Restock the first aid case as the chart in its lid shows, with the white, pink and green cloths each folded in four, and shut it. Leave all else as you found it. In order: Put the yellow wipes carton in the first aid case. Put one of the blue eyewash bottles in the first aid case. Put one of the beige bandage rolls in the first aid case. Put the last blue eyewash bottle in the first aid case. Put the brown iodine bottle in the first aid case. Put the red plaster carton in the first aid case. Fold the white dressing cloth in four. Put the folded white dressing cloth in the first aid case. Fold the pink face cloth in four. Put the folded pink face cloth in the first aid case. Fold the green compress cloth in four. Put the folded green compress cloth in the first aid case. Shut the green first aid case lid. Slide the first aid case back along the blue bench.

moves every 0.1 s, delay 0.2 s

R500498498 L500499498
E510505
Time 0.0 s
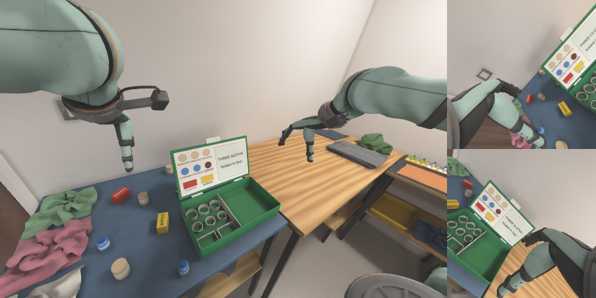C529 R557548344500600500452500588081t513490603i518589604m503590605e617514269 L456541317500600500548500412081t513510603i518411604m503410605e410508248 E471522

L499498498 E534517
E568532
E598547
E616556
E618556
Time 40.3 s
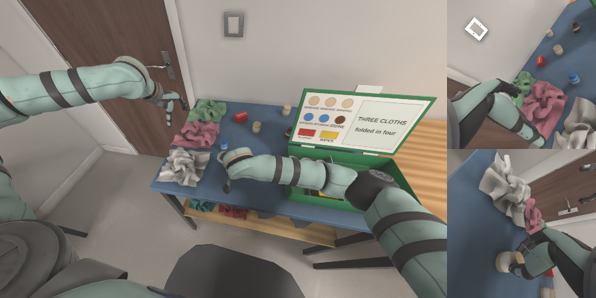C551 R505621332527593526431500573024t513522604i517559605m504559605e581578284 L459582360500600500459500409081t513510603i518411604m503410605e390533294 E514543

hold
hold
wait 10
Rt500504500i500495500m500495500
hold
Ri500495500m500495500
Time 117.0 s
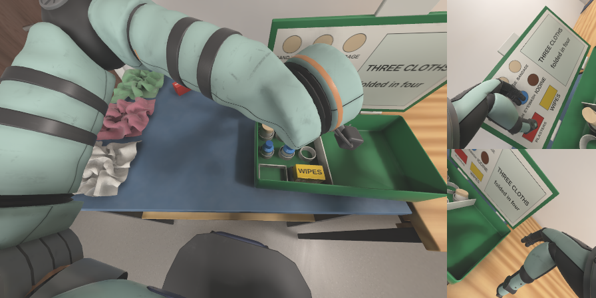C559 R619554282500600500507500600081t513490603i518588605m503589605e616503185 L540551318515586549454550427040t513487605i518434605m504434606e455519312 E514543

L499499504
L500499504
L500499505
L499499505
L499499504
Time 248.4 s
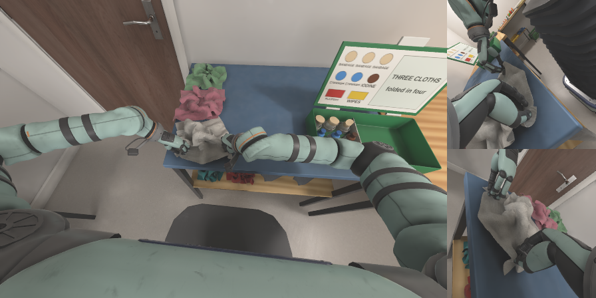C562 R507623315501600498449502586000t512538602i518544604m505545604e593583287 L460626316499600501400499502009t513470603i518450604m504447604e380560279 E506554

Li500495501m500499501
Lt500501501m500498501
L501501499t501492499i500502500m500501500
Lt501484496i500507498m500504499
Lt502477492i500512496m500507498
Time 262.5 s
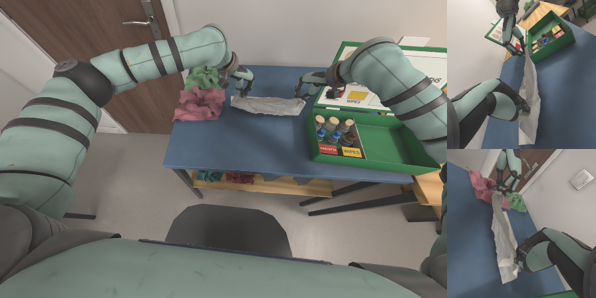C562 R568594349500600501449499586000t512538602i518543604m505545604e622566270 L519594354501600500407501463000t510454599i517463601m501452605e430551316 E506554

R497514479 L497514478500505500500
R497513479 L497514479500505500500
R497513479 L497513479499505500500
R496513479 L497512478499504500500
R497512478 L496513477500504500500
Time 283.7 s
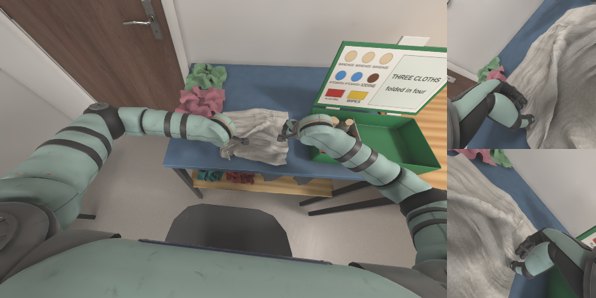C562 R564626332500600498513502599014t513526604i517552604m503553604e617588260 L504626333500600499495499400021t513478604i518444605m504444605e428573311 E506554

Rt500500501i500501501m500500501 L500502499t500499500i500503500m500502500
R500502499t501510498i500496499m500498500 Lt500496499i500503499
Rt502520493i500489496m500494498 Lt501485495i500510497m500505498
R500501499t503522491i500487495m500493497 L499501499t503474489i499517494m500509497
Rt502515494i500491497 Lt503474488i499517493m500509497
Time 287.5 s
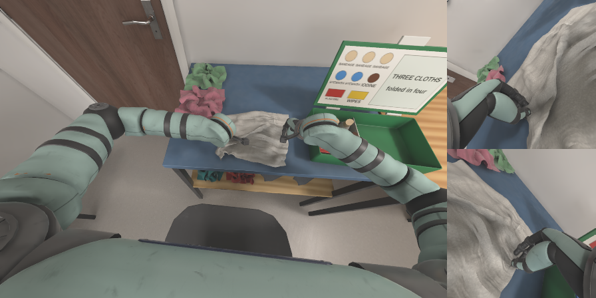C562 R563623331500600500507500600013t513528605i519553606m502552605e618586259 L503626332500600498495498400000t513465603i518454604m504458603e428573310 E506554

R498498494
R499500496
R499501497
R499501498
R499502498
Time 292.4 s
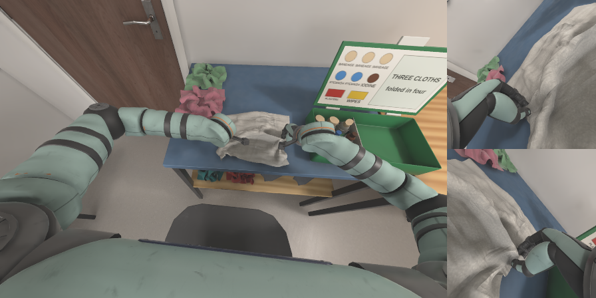C562 R563626328500600500507500600010t513529603i518551604m503552604e618588257 L504626333500600498495498400000t513465603i518454605m504458603e428573311 E506554

R500502499i500506501m500505501
Rt501500500i500501500m500501500
Rt501511498i500494499m500496499
R500501499t502522494i500487496m500492498
Rt503530488i499481493m500489497
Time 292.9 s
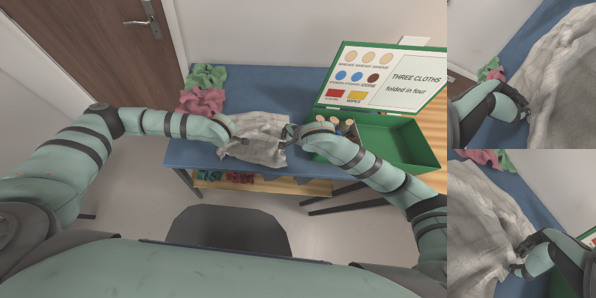C562 R562626328500600500507500600023t512521604i518556605m504557605e618588257 L504626333500600498495498400000t513465603i518454604m504458603e428573310 E506554

Rt503524489i499484494m500492497
R499500499t502517492i499488495m500495498
R500501499t502512495i500491497m500497499
R500502499t501508497i500494498m500498500
Rt501503500i501496500m500499501
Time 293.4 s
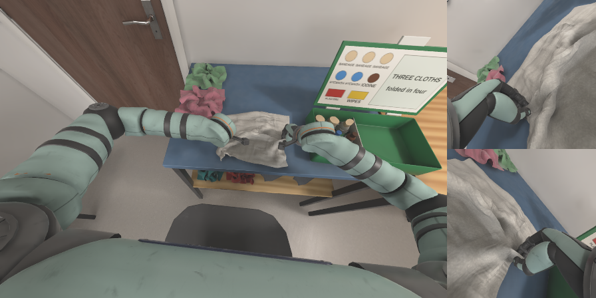C562 R562627327500600500507500600000t513536601i517548603m503549603e618588256 L504626333500600498495498400000t513465603i518454605m504458603e428573310 E506554

Rt500500501i501498501m500500501
hold
Rt500498501i500501501m500501501
Rt500496501i500503501
R500502499t500495501m500501501
Rt500497501
Rt500506499i500497500m500499500
Rt501514495i500492497m500496499
Rt502520491i499488495m501494498
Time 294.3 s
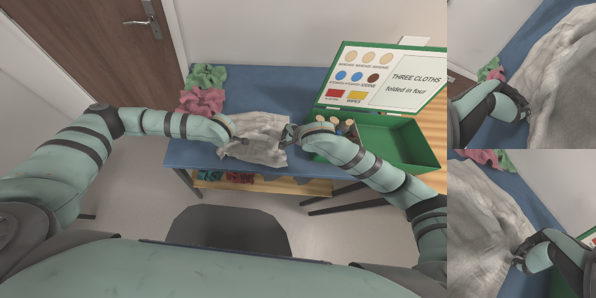C562 R563626328500600500507500600003t513532603i517547604m503549604e618588257 L504626333500600498495498400000t513465603i518454605m504458603e428573310 E506554

R499501499t503523488i499485493m501492497
hold
R500502499t504526486i500483492m500492496
Rt504527485i500482491m500491496
hold
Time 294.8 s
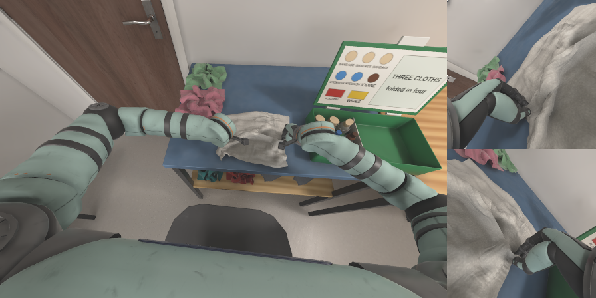C562 R562626328500600500507500600000t513535603i516546604m504547604e618588257 L504626333500600498495498400000t513465603i518454605m504458603e428573310 E506554

Ri500481491
Rt504528485
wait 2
R499502499t504528484m500490495
Ri499480490
Rm501490495
hold
R500500499 L499498499
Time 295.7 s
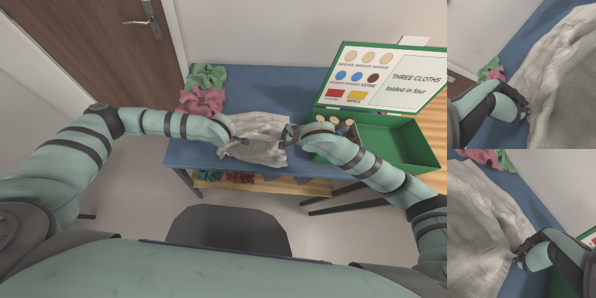C562 R562626328500600500507500600000t513535603i517546605m502547604e618588257 L504626333500600498495498400000t513465603i518454605m504458603e428573310 E506554

R501496499500501500500 L499494499501501500500
R501489499500502500500 L499488500501503500500
R501482499500503500500 L499482500501504500500
R501478499500503500500 L499478500501504499500
R501476499500502500500t504529484 L498477501501504499500
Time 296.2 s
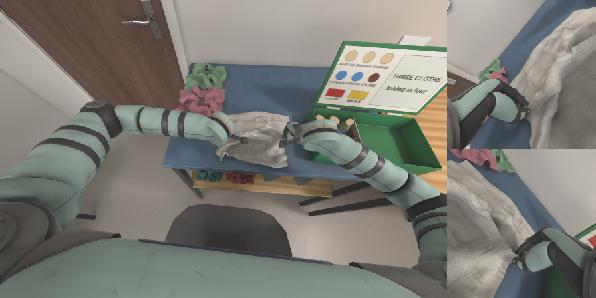C562 R563623327500600500509500600000t513535603i517547605m504547604e618587256 L503623333500600499492499400000t513465603i518454605m504458603e427571310 E506554

R502475500500502500500 L498476502m500506497
R502475502 L499476504
R502475505 L500475506
R503475506 L500475508
R504475507m500490495 L499476509
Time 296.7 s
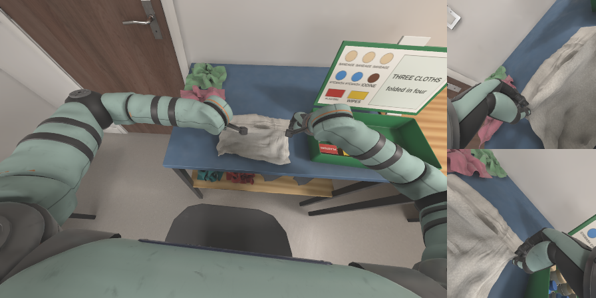C562 R564611328500600500513500599000t513535603i517547605m504547604e620582260 L503610335501600500488500401000t513465603i518454605m504458603e425565312 E506554

R503476508 L499476510
R502478509 L500477510
R502478510 L500478511
R502479510 L500480512
R502480511 L500481513
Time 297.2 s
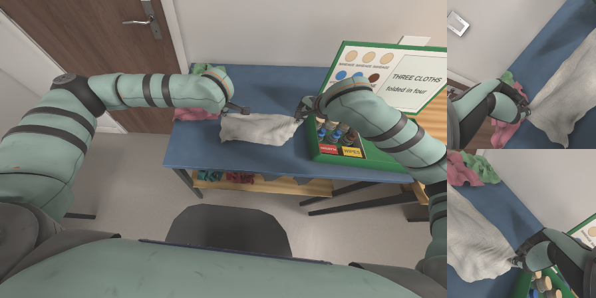C562 R566598333500600500513500599000t513535603i517547605m503547604e621575266 L503598340501600500488500401000t513465603i518454605m504458603e425556314 E506554

R501481513 L500481514
R501481515 L501481515
R502482516 L501482516
R503483517 L501483518
R502484517 L501484518
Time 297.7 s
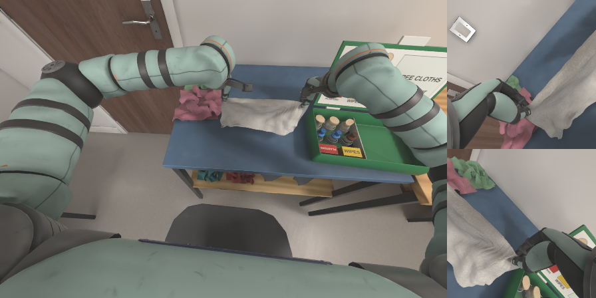C562 R567588341500600499513501599000t513535603i517547605m503547604e619569272 L504588349501600500488500401000t513465603i518454605m504458603e426550315 E506554

R501487515 L501487515
R501490512 L501490512
R501492509 L500492509
R500494505 L500494505
hold
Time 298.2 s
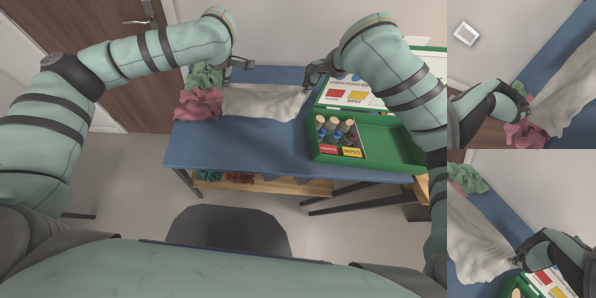C562 R569582349500600499513501599000t513535603i517547605m503547604e616565277 L505581357501600500488500401000t513465603i518454605m504458603e429547316 E506554

hold
R500498499 L499499499
hold
hold
hold
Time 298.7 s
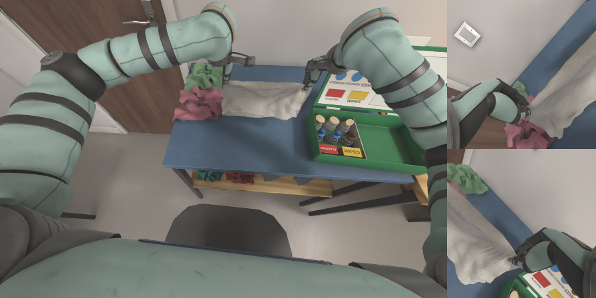C562 R569581350500600500513500599000t513535603i517547605m503547604e616564278 L505581359501600500488500401000t513465603i518454605m504458603e429547316 E506554

hold
hold
hold
hold
hold
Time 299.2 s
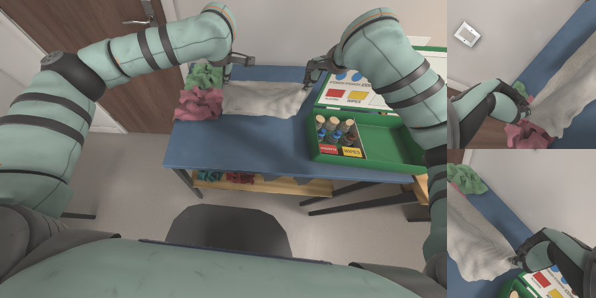C562 R569581350500600500513500599000t513535603i517547605m503547604e616564278 L505581359501600500488500401000t513465603i518454605m504458603e429547316 E506554

hold
hold
hold
hold
hold
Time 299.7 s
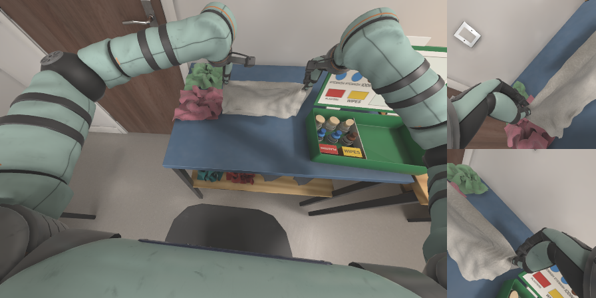C562 R569581350500600500513500599000t513535603i517547605m503547604e616564278 L505581359501600500488500401000t513465603i518454605m504458603e429547316 E506554

hold
hold
hold
hold
hold
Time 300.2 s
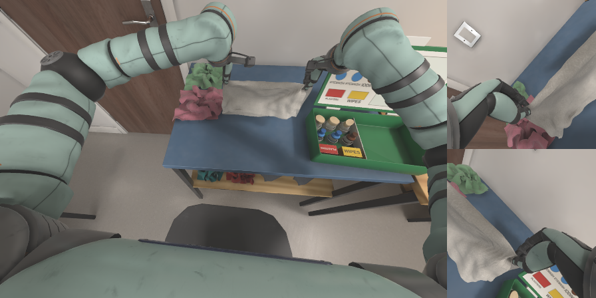C562 R569581350500600500513500599000t513535603i517547605m503547604e616564278 L505581359501600500488500401000t513465603i518454605m504458603e429547316 E506554

hold
hold
hold
hold
R500499505 L501499505
R502500512 L502500511
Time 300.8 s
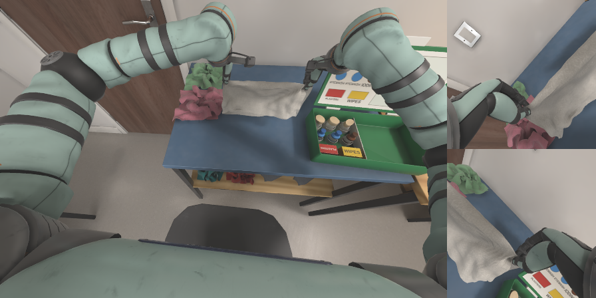C562 R569581350500600500513500599000t513535603i517547605m503547604e616564278 L505581359501600500488500401000t513465603i518454605m504458603e429547316 E506554

R503502516 L503503516500501501500
R505503518 L504505518
R505505518 L504507517
R504507515 L503508515
R502508510 L502509510
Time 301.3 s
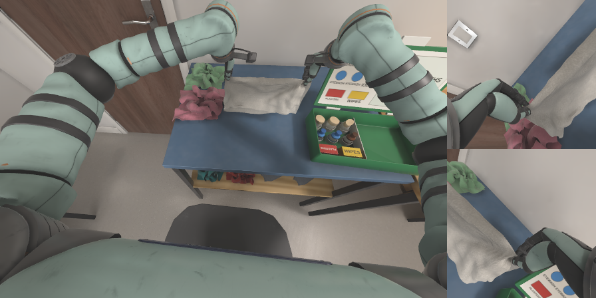C562 R571583359500600499513501599000t513535603i517547605m503547604e613565281 L507583366500600499487499401000t513465603i518454605m504458603e433548317 E506554

R501509505 L501511505
R501512500 L500513500
R499515496 L499515496
R498515492 L499516492
R498515489e501514492 L498515489
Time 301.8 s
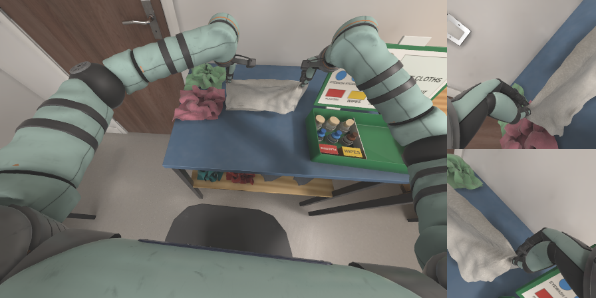C562 R572590363500600500513500599000t513535603i517547605m503547604e611568282 L508590371500600500487500401000t513465603i518454605m504458603e436552317 E506554

R498511486 L497511486
R497507483 L497507483
R497505480 L497505480
R497505479 L497505479
R497505480 L497505479
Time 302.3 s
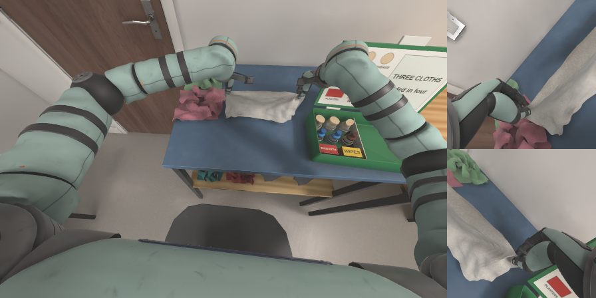C562 R571597356500600500513500599000t513535603i517547605m503547604e613574277 L507597364500600500487500401000t513465603i518454605m504458603e433557316 E506554

R497505480 L497505480
R497505480 L497505481
R497505481 L497506480
R497506481 L497506480
R497506481 L497506481
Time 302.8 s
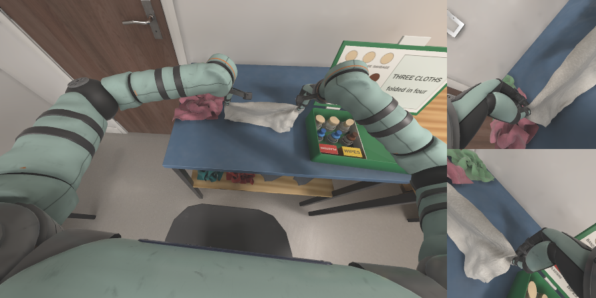C562 R570600345500600500513500599000t513535603i517547605m503547604e617576270 L506601353500600500487500401000t513465603i518454605m504458603e429559315 E506554

R497506481 L497506482
R498507482 L498507482
R498508483 L498508482
R497509482 L497509482
R497510482 L497510483
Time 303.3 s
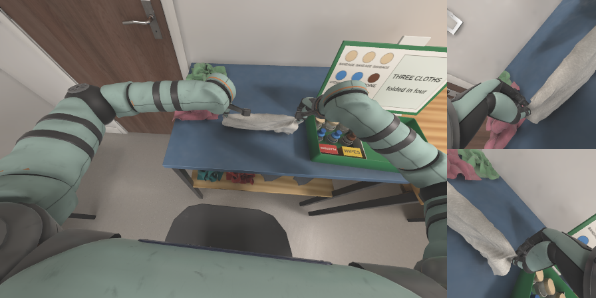C562 R569605335500600500513500599000t513535603i517547605m503547604e620578264 L505605343500600500487500401000t513465603i518454605m504458603e427562313 E506554

R497510483 L497510483
R497510484 L497510483
R498510484 L498510483e499505498
R498510484 L498511484
R498511484 L498511484
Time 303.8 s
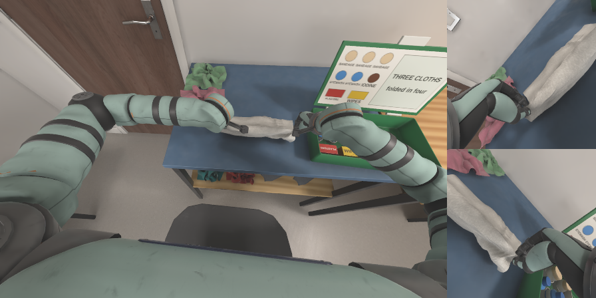C562 R568611326500600500513500599000t513535603i517547605m503547604e622581258 L503612334500600500487500401000t513465603i518454605m504458603e425566312 E506554

R497512484 L497512485
R497512485 L497512485
R497512485 L498512485
R498511485 L498511484
R498510487 L498509486
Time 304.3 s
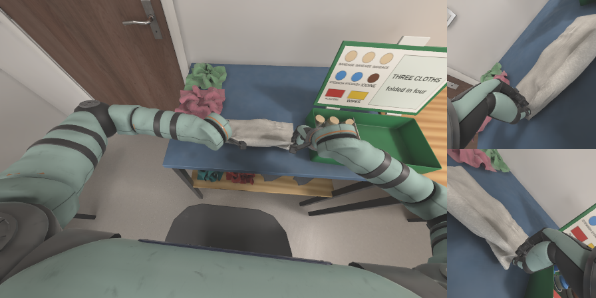C562 R567618318500600500513500599000t513535603i517547605m503547604e623584251 L502619326500600500487500401000t513465603i518454605m504458603e425571310 E506554

R498508489 L498508489
R498505492 L499506492
R499503494 L499503494
hold
L499500498
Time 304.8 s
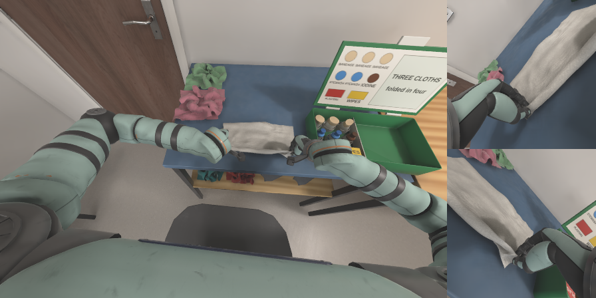C562 R566624313500600500513500599000t513535603i517547605m503547604e623587246 L502624321500600500487500401000t513465603i518454605m504458603e425575308 E506554

R499499499
hold
hold
hold
R499494498 L499495498
R499490496 L499491496
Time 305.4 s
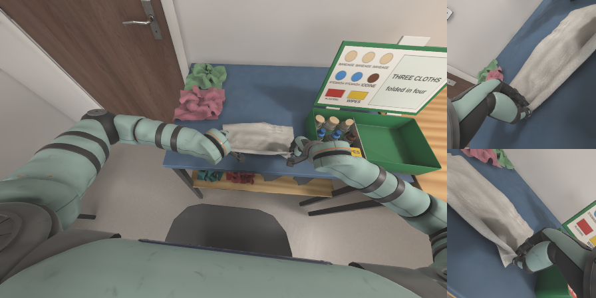C562 R566624312500600500513500599000t513535603i517547605m503547604e623587245 L502624320500600500487500401000t513465603i518454605m504458603e425576308 E506554

R499487494 L499487495
R499484492 L499484494t504471484
R499482492 L499481493500499500500
R499481492 L499480492
R499485494 L499484493
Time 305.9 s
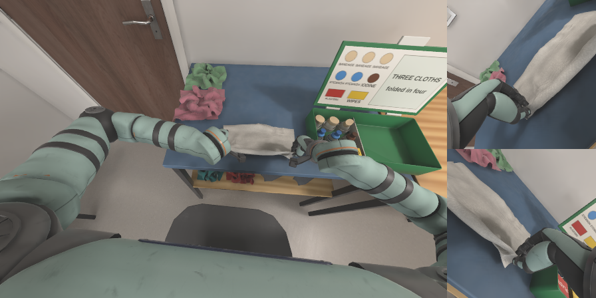C562 R566619310500600500513500599000t513535603i517547605m503547604e624585245 L501620318500600500487500401000t513465603i518453605m504458603e425574309 E506554

R498489495500499500500 L499489495m500507496
R489486500503496500500e475539495 L499491496
R491485501503498500500e437583482 L499490496
R504493495499502500500e409589472 L498488495
R508500492497503499500e397568475 L498484493
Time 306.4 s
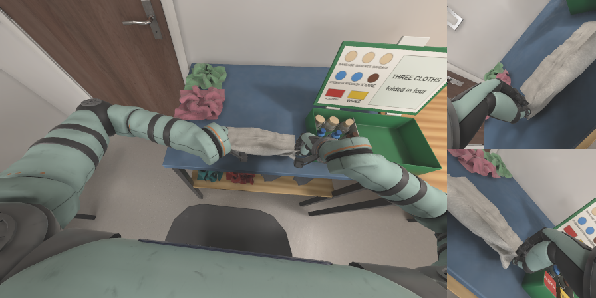C562 R563611308500600502510498600000t513535603i517547605m503547604e621589245 L501612315500600500488500401000t514464604i518453605m505458603e426570311 E506554

Re434533488 L499484493
L499491496
hold
hold
R500499499
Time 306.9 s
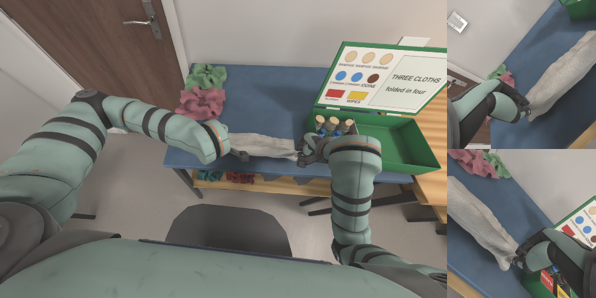C562 R566610307500600500512500599000t513535603i517547605m503547604e587618237 L501606313500600500488500401000t514464604i518453605m505458603e428565313 E506554

hold
hold
L500498499
hold
hold
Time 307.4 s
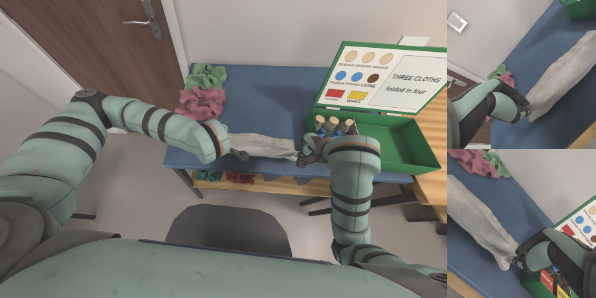C562 R565610307500600500512500599000t513535603i517547605m503547604e586618236 L501606313500600500488500401000t514464604i518453605m505458603e427565313 E506554

R500497500498501500500 L500499500498500500500
R500495500496501501500 L500498502496500500500
R500494500494500501500e489500519 L500497504494500501500
R499491502493500501500e500495525 L501497504493500501500
R499487504492500501500e543476530 L501496504492501501500i498521490
R500485502491500500500e573455532 L501493503491501501500
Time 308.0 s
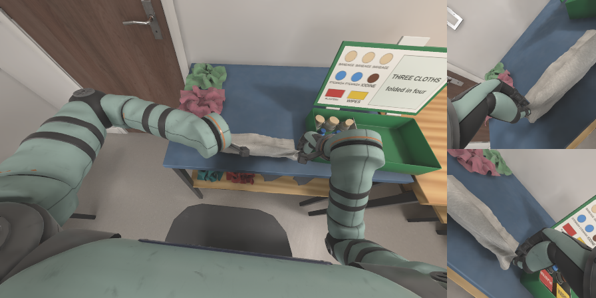C562 R566609307499600494512506599000t513535603i517547605m503547604e583618241 L501606314499600494488494401000t514464604i518453605m505458603e427564313 E506554

R502484499490500501500e569445530 L501490500491500501500
R501482498490500502500e553444527 L500486498491500501500t503471483
R500479497490500502500e540445524 L499480498490500501500
R499477496490500502500e529448521 L498477497490500501500t503470483
R499476495492500501500e522452517 L498475496493500500500
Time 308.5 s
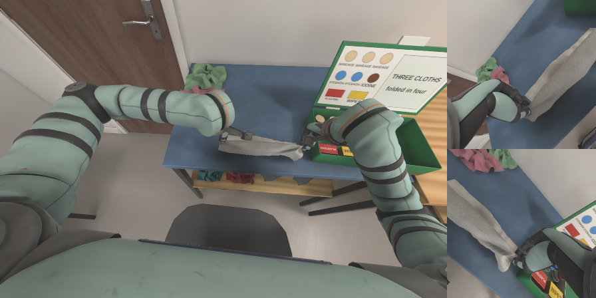C562 R565602307498597478512522597000t513535603i517547605m503547604e612595257 L501602315497597478487477403000t514465604i518454605m505458603e426560314 E506554

R499475495494500501500e517456512 L499474495495500500500
R499475495496500501500e513460509 L499475495496500501500
R499478496497500501500e509467506 L499479496497500501500
R499487501e503484505 L500488502
R500496508501500501500 L500496509501500500500
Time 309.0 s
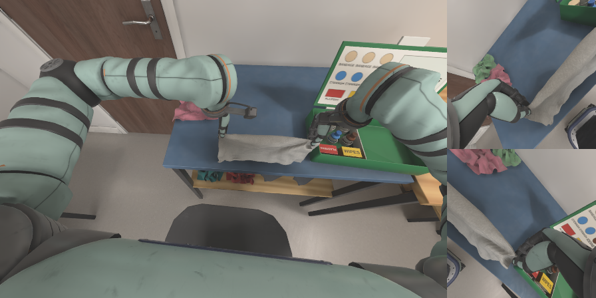C562 R566589305497594465512535593000t513535603i517547605m503546604e624569265 L501589313495594465488465407000t514465604i519454605m505458603e426548316 E506554

R501502515502500500500 L501502515502500499500
R502504519503500500500 L502504519503500499500
R501507519504500499500e494510504 L501507519504500500500
R501509517504500499500 L501509517504500500500
R501509516504500500500 L501510516504500499500
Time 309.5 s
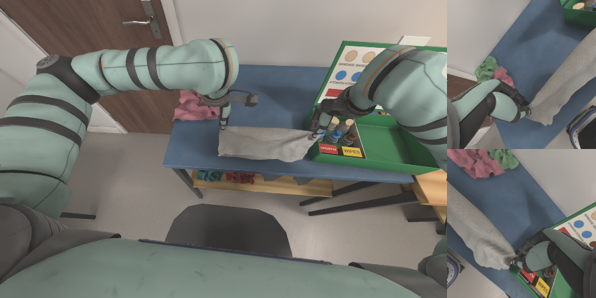C562 R566587311495594466512534593000t513535603i517547605m503546604e623568267 L502588319496594466488466407000t514465604i519453605m505458603e427548316 E506554

R501509516504500500500 L501510515504500499500
R501508516504500499500 L501508516504500499500
R501508517503500499500 L502507518
R502507518e485519505 L502507518502500500500
R502506518502500500500 L502507517503500500500
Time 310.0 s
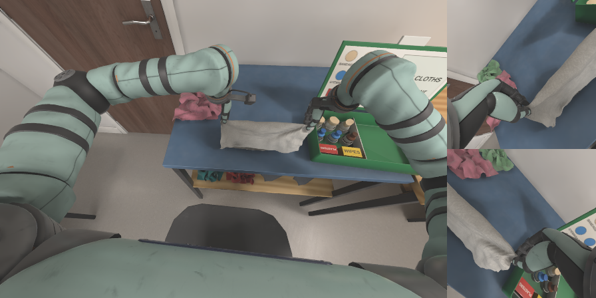C562 R567593321497596473512528595000t513535603i517547605m503546604e619575268 L503593329497596473488472405000t514464604i519453605m505458603e427555315 E506554

R501507517503500500500 L501507517
R501508516 L501508516502500499500e505515498
R501508516502500499500 L501509516e506515497
R501509516 L501510516e506513498
R501510515 L501510516502500500500
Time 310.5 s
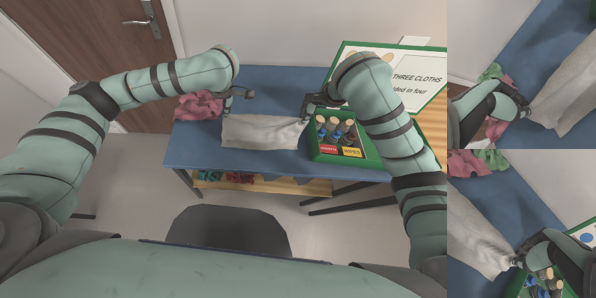C562 R569598331496597475512525596000t513535603i517547605m503546604e612584270 L505598339497597476487475404000t514464604i519453605m505458603e430561314 E506554

R502511515502500500500 L502511515
R501511515 L502511514
R501512514 L501512514
R501512514 L501513513502500499500
R501512513502500499500 L501513513
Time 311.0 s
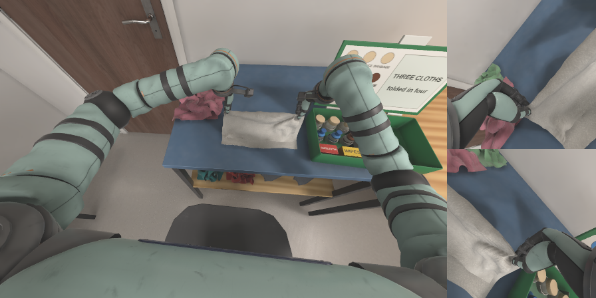C563 R570605340497597477512523597000t513535603i517547605m503546604e605589272 L506605348497597477488477404000t514464604i519453605m505458603e433567313 E506554

R501513513 L501513513
R501514513 L501513512501500500500
R501514512 L501514512
R501513512 L501515512
R501514512 L501514512
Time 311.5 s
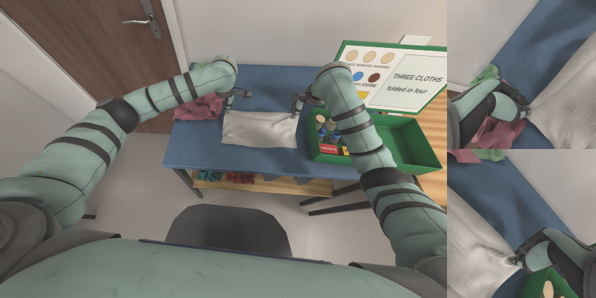C563 R571613348498598478512522597000t513535603i517547605m503546604e601592274 L507613356497598479487478403000t514464604i519453605m505458603e437571312 E506554

R500514511 L501514511
R500512509 L500512509
R501509507 L500510507
R500506504 L500507505
R499504502 L500503503
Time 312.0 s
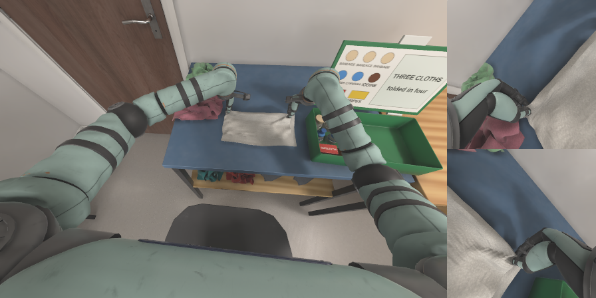C563 R572622355498598478512522597000t513535603i517547605m503546604e598592275 L507622363497598479488478403000t514464604i519453605m505458603e441574311 E506554

R500501501501500500500 L500501500
R500499500 L500499499501500500500
hold
hold
R499498500 L499498500t503471483
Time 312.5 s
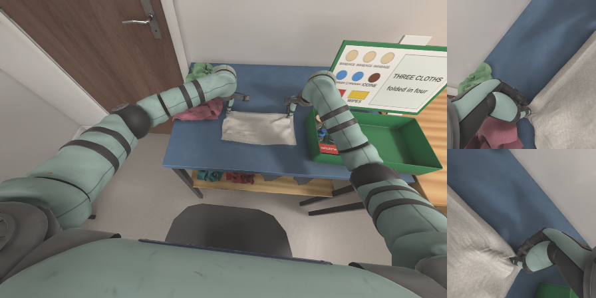C563 R572624357498598479512521597000t513535603i517547605m503546604e597593276 L508624365497598479487479403000t514464604i519453605m505458603e443575311 E506554

R500498501t503520490i500486493m500495497 L499498501t502479489i498514493m499502498
R500498501t501503498i501499499m500503500 L500498502t500498497i499501498m499493501
R500497502t500490501i501508500m500508501 L500498502t499511500i500492500m499487502
R500496502t499487501i500509501m500509501 L500497502t499514501i500491500m499486502
R499496502t499487502i500509501 L500495502t499514502i500491501m500490502
